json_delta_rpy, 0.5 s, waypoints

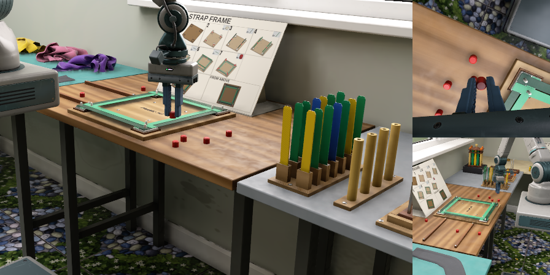R 347 -333 83, 1 -1 -100, -41 91 -1, 15. Base. Camera -550 -1202 422, 73 62 -31, 65 -76 3

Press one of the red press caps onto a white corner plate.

{"arm": {"position": {"x": -10.5, "y": 86.2, "z": -6.5}, "rotation": {"roll": 0.3, "pitch": 0.2, "yaw": -12.6}, "grip": 0.00}}
